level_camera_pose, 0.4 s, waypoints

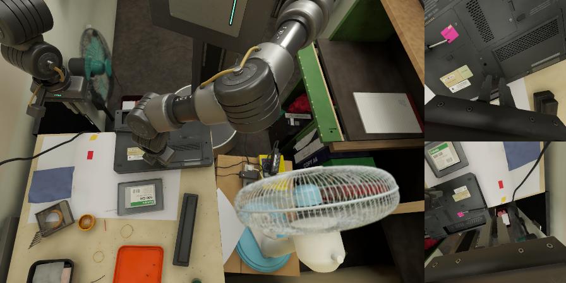R -315 592 323, 0 100 0, -100 0 -2, 10. L -102 751 232, 0 100 0, 83 0 -55, 16. Base. Camera 1529, 9 92 37, 99 -10 0
R421648331500600500400500498010 L474688308500600500583500445016 B500500500

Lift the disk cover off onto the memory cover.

R421648331500600500400500498000
